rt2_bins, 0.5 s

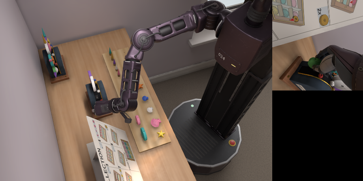R 606 -267 113, -16 -58 -80, 94 -33 5, 7, tips 13 30 104, 20 50 105, 6 50 105, -8 34 48, -18 34 44. Base. Camera 863 303 1215, -34 -42 -84, -77 64 0

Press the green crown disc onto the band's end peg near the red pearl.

0 125 121 126 128 128 128 255 130 136 123 127 123 126 128 123 126 128 129 128 128 129 127 128 128 128
